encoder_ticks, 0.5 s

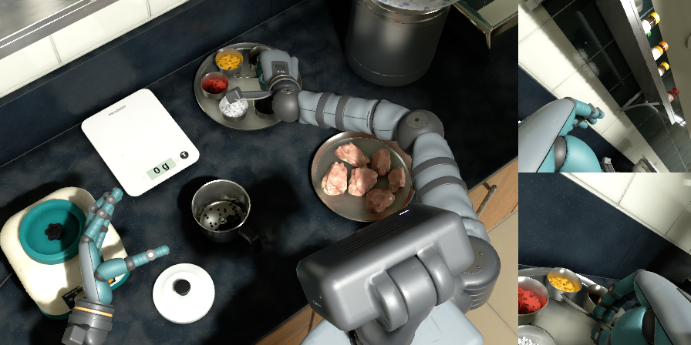R joints 82 33 -102 64 26 -55 101, 678 -268 882, 39 -8 -92, 75 -55 37, 11, tips 15 34 125, 24 60 126, 7 60 125, -10 40 66, -21 39 59. L joints 8 21 24 118 103 -59 34, 424 161 1110, 8 -99 14, -97 -11 -23, 96, tips 15 12 123, 21 -106 124, 4 -106 125, -13 -107 122, -28 -104 102. Torso joints 695. Camera -75 298 2132, 39 -29 -87, -58 -81 1
2981,2427,888,2779,2347,1425,3202,11,15,34,125,24,60,126,7,60,125,-10,40,66,-21,39,59,2135,2284,2316,3391,3215,1379,2438,96,15,12,123,21,-106,124,4,-106,125,-13,-107,122,-28,-104,102,695

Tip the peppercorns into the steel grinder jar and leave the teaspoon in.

3009,2397,933,2626,2650,1490,2874,13,15,33,125,24,61,126,7,61,125,-10,40,66,-21,39,59,2135,2284,2316,3391,3215,1379,2438,96,15,12,123,21,-106,124,4,-106,125,-13,-107,122,-28,-104,102,695
